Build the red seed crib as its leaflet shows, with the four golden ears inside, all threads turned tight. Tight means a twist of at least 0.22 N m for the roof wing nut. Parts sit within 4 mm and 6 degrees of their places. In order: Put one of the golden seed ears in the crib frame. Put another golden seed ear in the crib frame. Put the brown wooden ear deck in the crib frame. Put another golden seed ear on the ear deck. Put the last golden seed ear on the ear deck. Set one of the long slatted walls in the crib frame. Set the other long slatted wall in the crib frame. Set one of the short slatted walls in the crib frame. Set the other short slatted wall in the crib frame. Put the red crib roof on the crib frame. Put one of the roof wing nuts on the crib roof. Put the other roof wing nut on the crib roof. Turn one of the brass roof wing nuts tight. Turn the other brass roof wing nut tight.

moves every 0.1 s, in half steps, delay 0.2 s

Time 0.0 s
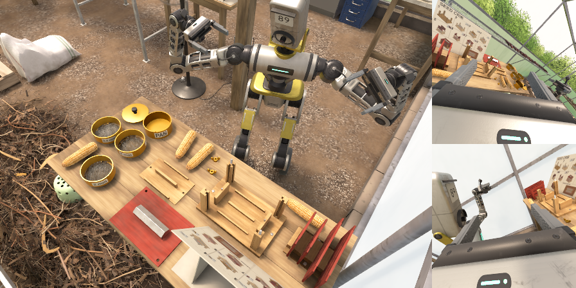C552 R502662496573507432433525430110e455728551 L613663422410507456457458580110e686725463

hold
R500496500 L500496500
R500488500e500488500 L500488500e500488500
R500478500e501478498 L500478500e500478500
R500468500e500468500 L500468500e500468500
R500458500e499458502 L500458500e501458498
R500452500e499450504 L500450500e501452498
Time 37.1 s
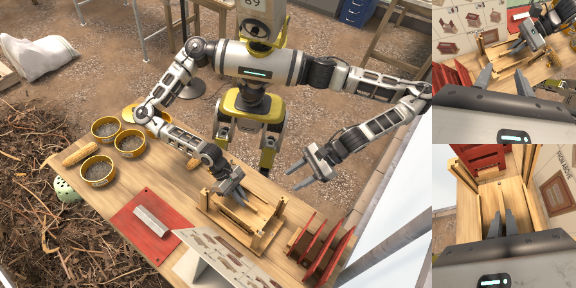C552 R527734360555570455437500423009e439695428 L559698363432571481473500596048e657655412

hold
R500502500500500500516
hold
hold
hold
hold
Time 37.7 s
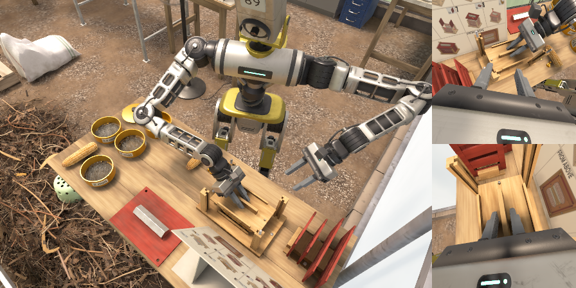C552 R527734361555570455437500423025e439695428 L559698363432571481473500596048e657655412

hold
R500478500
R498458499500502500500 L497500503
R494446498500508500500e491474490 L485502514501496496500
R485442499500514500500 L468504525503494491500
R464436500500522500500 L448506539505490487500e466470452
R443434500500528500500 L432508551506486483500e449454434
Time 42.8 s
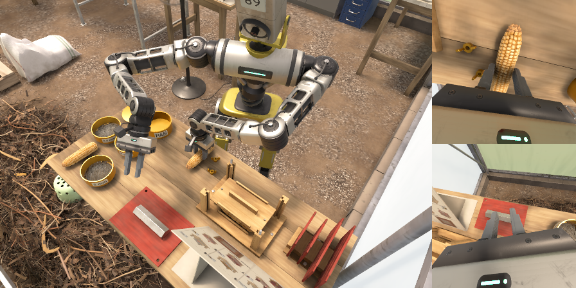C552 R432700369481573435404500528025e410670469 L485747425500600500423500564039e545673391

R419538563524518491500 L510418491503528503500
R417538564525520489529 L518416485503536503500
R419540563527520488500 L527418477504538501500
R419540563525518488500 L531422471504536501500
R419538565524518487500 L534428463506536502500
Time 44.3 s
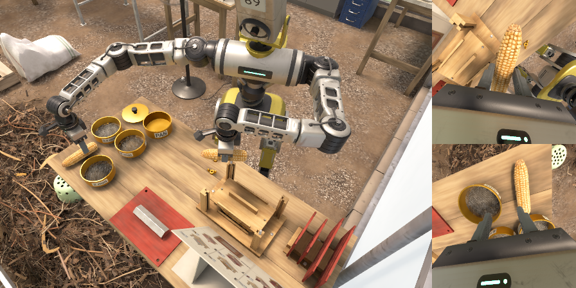C552 R366731421500600500430501571054e410668478 L510704387501599514512486598039e581655374

R464514524 L529530421504538499500
R483506511 L527538422503538497500
L523542427503538497500
L519544432503536499500
L516544440503532499500
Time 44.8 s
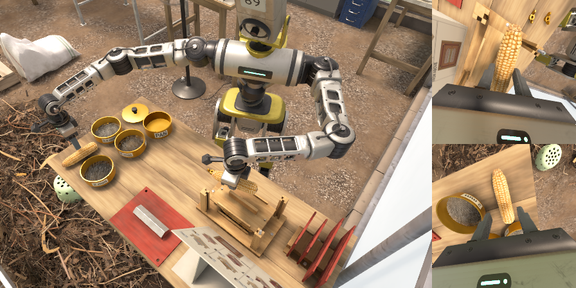C552 R358735427500600500430500571054e410670476 L518713366509598517546481587039e583660373

L511534455503526499500
L507522473501518498500
L505510487
L501502496
hold
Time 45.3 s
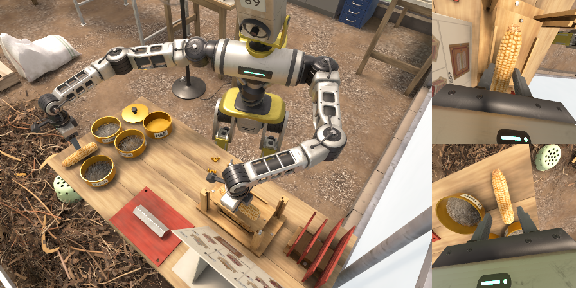C552 R358735427500600500430500571054e410670476 L521721355513598516562479575039e580664374

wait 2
L500514500
L497528501
L497532501
L500530500
L502528501
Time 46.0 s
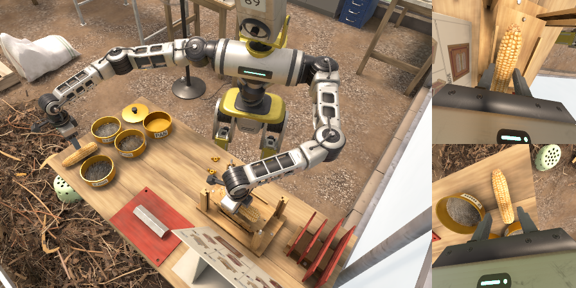C552 R358735427500600500430500571054e410670476 L521725355513598516562479575039e579666374

L500522500
hold
L499502502
hold
hold
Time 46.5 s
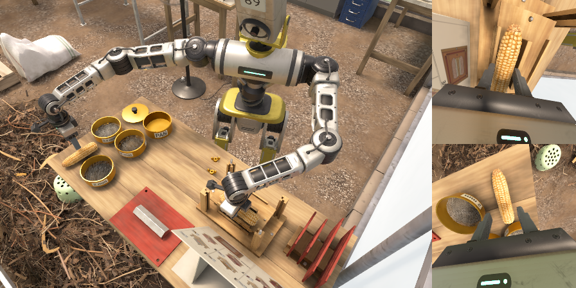C552 R358735427500600500430500571054e410670476 L521731355513598516562479575039e579669375

R498516499 L500500500500500500510
R498534499500498500500 L500500500500500500509
R499546497
R499550497500498500500
R498548499
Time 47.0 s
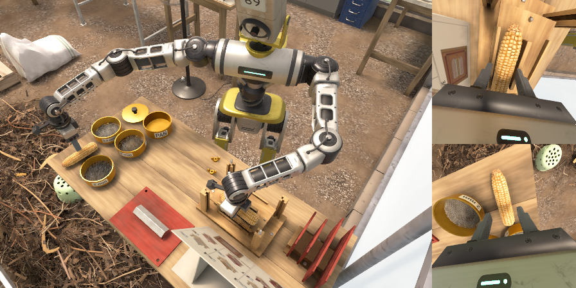C552 R357740427500600500429500571054e411672474 L521731355513598516562479575048e579669375

R498544499e504512482
R500534500
R500522500
R500512500
R500504500
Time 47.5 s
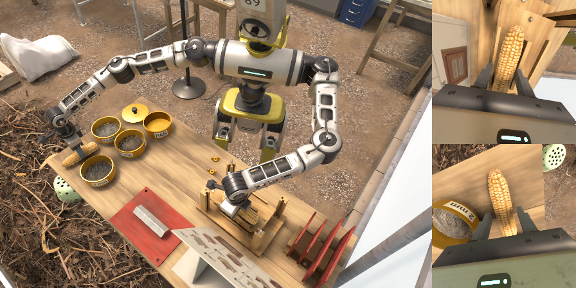C552 R357751427500600500429500570054e412676469 L521731355513598516562479576048e579669375

hold
R500500500500498500479
hold
R500500500500500500500
hold
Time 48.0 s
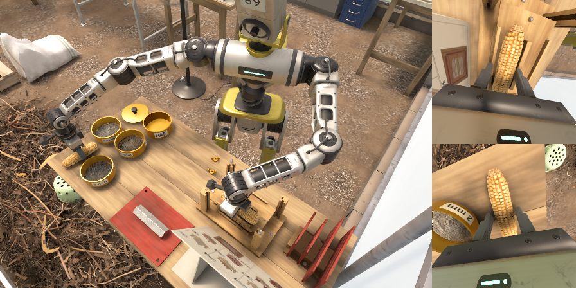C552 R357752427500600500428500570039e412676469 L521731355513598516562479576048e579669375

R500500500500500500492
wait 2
R500476500 L500478500
R500454500 L501456498501498503500
R502442501500492500500 L504446499502488507500
R504442499499480497500 L509448499505476510500
R511444498499472497500 L518450496506470513500
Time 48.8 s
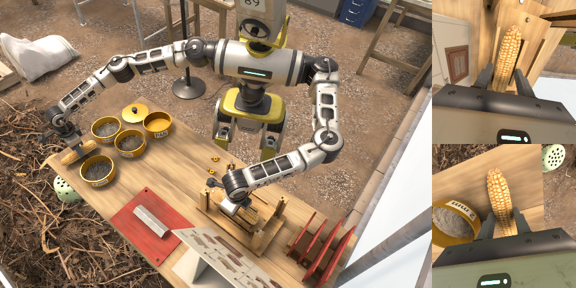C552 R357746427500600500428500569039e411672472 L521725355511598517561480576048e582665374

R520448498500466500500 L528452493504468514500
R528454497500462500500 L537458490503466516500
R535458497499462497500 L544464490503466516500
R540464495499462497500 L549474487503468516500
R542468493499462497500 L551482486500468517478
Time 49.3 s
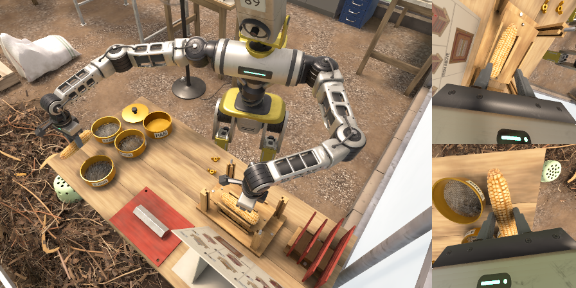C552 R362732426501600500410501544039e410666480 L528712353493597521538483591048e599662373

R545470492499462497500 L554488485499468516500
R548472491501462498500 L555490483499468515500
R549476492501462498500 L555496483499468515500
R548478489501464498500 L555500483497468516500
R548480489501464498500 L555502481497468516500
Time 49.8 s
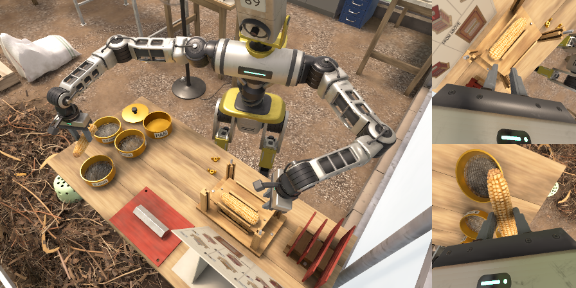C552 R375723424502600500400502508039e410662486 L543707349472595515510487599026e621664379

R550482490501462498500 L555504481495468515500
R551482488499462496500 L557508481493468514500
R551484488501462496500 L557508481493468514500
R549484485501462498500 L556508479493468514500
R549486485501462498500 L556510479492468512500
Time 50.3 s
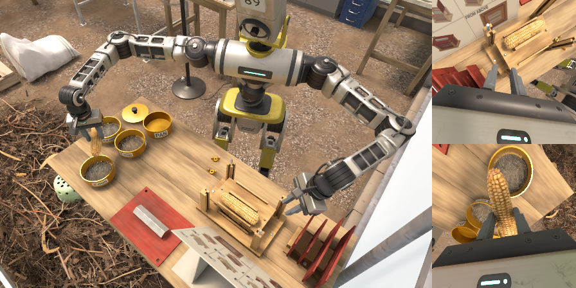C552 R389718421504600501404505472039e410660488 L558708344455590499481492598026e640666391

R551486486501462498500 L558510480492468512500
R551488486501464498500 L558510480489468513500
R550488483501464498500 L560510480490468511500
R550488483501462498500 L560512480490468511500
R550488483501462498500 L558512480488468511500
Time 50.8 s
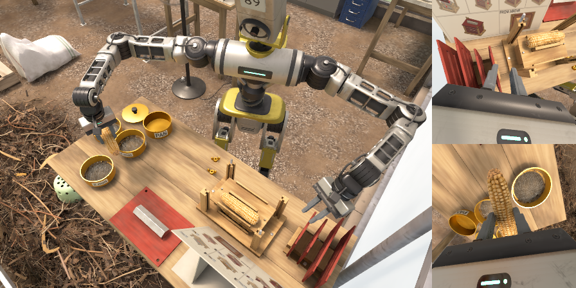C552 R403715417505600504421506440039e410662486 L574711338448582476452495588026e653666405

R550490483503462499500 L558512480487468508500
R548490483503462499500 L555512481487470508500
R548490483501464498500 L550510483489474507500
R548490483501464498500 L538506488492480506500
R549492481503462499500 L526504492495486502500
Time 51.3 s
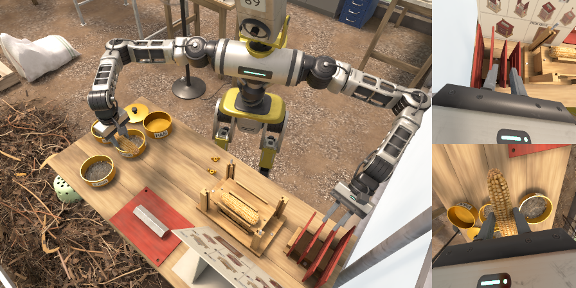C552 R417712412504600507448508415039e410665479 L590714332452573452429499570026e659664417

R549492481503462499500 L514504496497494501500
R549492481502462501500e502508465
R549492481500462500500e503504459
R548494478503464499500
R548494478503464499500
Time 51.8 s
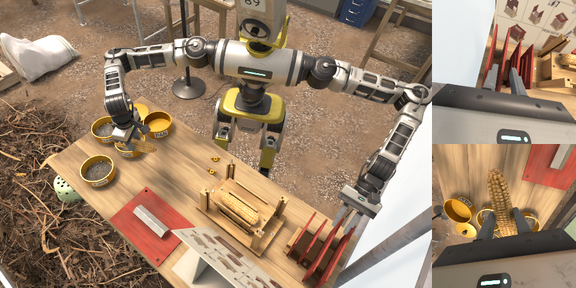C552 R430710406501600509482509402039e410668469 L595715331455571446423500564026e660663419

R548494478502462501500
R549494481502462501500e508498458
R550494479501462498500e511488455
R548494478501462498500e510482459
R548496478502464501500e510474457
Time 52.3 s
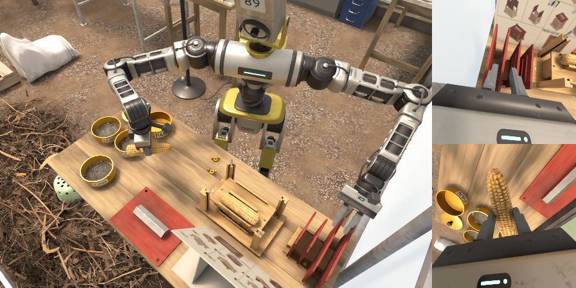C552 R444708401498599511519511402039e413668456 L595715331455571446423500564026e660663419

R548496476502464501500e514472454
R548496476500462500500e518480453
R546496478500462500500e519480456
R548496478502462501500e523478453
R548498476502462501500e524484453
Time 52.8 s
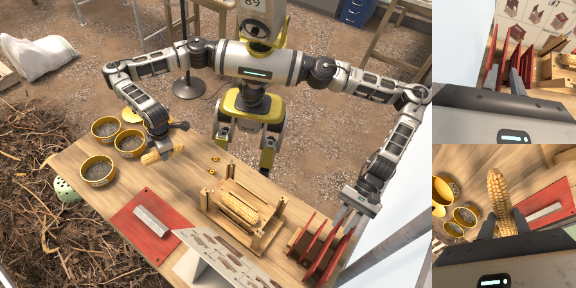C552 R457707394494599511553512416039e417662443 L595715331455571446423500564026e660663419

R548498476500462500500e526480456 Le500502500
R546498476499464502500e530480455
R548498476499464502500
R548500476500462500500
R548500478502462501500
